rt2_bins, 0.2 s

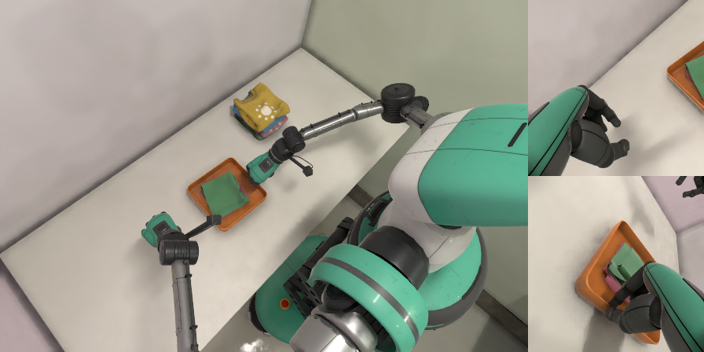R 440 13 37, 22 -1 -98, 5 100 0, 0, tips 16 41 124, 17 53 125, 6 45 63, -10 43 56, -22 42 51. L 451 343 160, 3 -1 -100, -100 9 -3, 10, tips 15 -29 124, 15 -65 125, 7 -43 74, -10 -40 66, -22 -39 60. Base. Camera 158 403 992, 26 -39 -88, -72 -69 10

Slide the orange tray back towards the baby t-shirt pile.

0 116 121 128 128 127 129 255 128 128 128 128 128 128 128 128 128 128 128 128 128 128 128 128 128 128 128 128 128 229 128 128 128 128 128 128 128 128 128 128 128 128 128 128 128 128 128 128
